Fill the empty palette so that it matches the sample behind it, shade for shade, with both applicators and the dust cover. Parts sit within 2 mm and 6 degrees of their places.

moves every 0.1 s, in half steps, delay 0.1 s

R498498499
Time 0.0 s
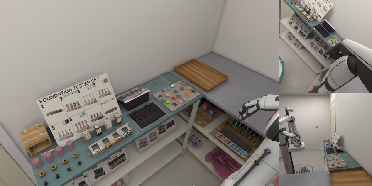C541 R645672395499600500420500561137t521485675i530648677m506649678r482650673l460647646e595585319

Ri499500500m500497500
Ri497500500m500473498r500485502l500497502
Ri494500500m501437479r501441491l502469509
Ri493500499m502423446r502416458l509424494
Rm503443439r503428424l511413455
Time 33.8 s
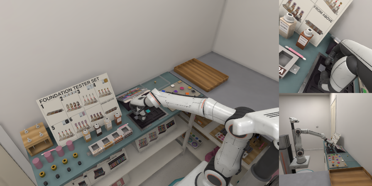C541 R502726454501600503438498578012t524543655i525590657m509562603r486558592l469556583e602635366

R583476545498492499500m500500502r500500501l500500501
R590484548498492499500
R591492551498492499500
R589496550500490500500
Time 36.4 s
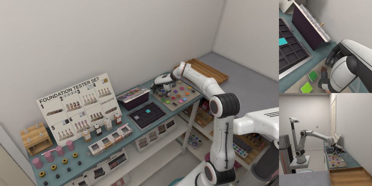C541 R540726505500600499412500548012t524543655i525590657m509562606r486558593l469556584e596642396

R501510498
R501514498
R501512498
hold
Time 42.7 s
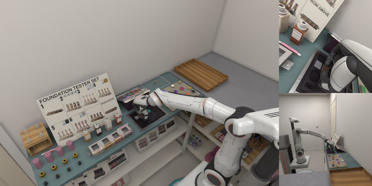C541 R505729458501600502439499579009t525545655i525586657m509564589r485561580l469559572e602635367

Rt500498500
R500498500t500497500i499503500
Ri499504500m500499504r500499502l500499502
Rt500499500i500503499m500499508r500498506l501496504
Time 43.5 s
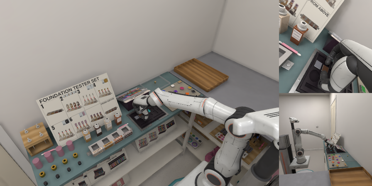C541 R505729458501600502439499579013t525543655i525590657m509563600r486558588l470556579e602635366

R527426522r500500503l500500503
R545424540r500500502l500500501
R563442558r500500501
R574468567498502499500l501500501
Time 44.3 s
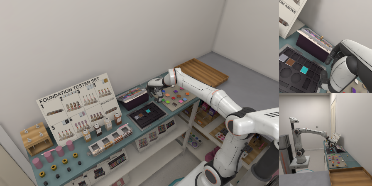C541 R529711480500600500439500580012t525543655i525591657m509562605r486557593l470555585e603635366

R571538564498502499500
R561560552
R538564532
R516552512
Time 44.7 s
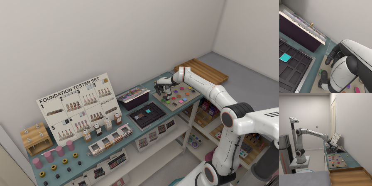C541 R543720493500600498440501580012t525543655i525591657m509562605r486557593l470555585e601636375

R504530502
hold
hold
hold
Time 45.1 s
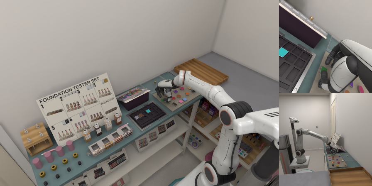C541 R544726494500600499440501580012t525543655i525591657m509562605r486557593l470555585e600636377

hold
R499500497
hold
R499498497
hold
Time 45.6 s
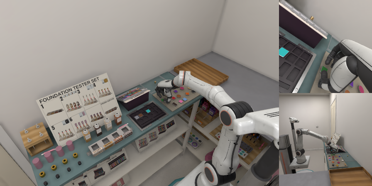C541 R544726494500600499440501580012t525543655i525591657m509562605r486557593l470555585e600636377

hold
hold
R500504500
R500512500
R501514498
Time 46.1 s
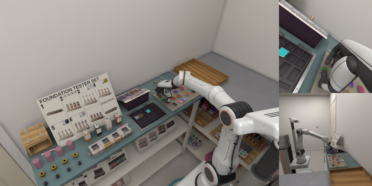C541 R543727494500600499440501580012t525543655i525591657m509562605r486557593l470555585e600636377

R501512498
hold
hold
hold
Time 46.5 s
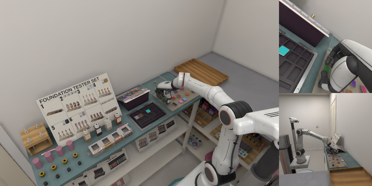C541 R543729494500600499440501580012t525543655i525591657m509562605r486557593l470555585e600636378

Rt499505500i500495500
hold
Rt500504500i501495500
Rt500499499i500499499
Rt501501498i501496498m500500499r500500499l500500499
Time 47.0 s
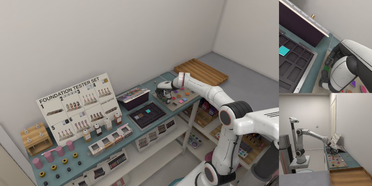C541 R543729494500600499440501580007t524546655i525587657m509562605r486557593l470555585e600636377

Rt501505497i501494497m500499495r500500496l501500496
Rt501507497i501493497
Rm500500495r500500496l501501496
R501488498t501508497i501493497m500500495r500500496l501501496
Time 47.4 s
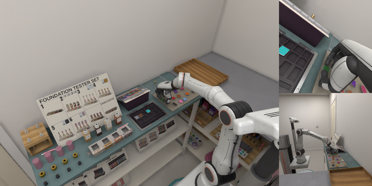C541 R543729494500600499440501580007t525545654i525587656m509561601r486557590l470555581e600636377

R501466498r500501496
R495442493m500500496r500501496l501501497
R484426483503500499500m500500496r500501496l500501497
R464438465505500498500
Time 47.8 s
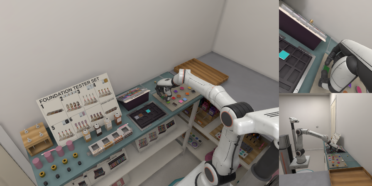C541 R542718492500600500440500580007t525546654i525587657m509562595r486558585l470557577e601636374

R444466446507498499500m500500496r500501496l500501497
R432492433507498499500
R430498430510498498500t500508497m500501497r499501497l500501498
R430502430509498500500
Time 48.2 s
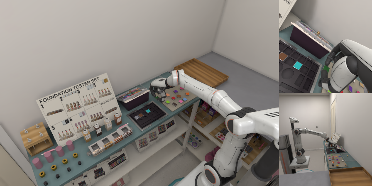C541 R528714480502600507439496580008t525546654i525587657m509562591r486559581l470558573e604635365

R427508431507498499500m500502498r499502498l500501499
R431522435507498499500
R440538441506498501500
R457546457504498502500
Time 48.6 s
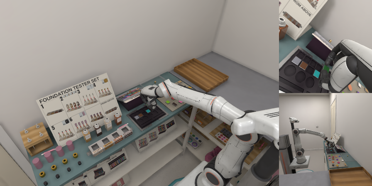C541 R514719466503599513439491578008t524546655i525587657m509564589r485560580l469559572e606635362

R477546475
R492534489499500502500
R499514497
hold
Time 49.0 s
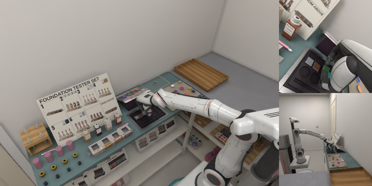C541 R510726463502599514438491578008t524546655i525587657m509564589r485560580l469559572e605635363

hold
hold
hold
R504498502
hold
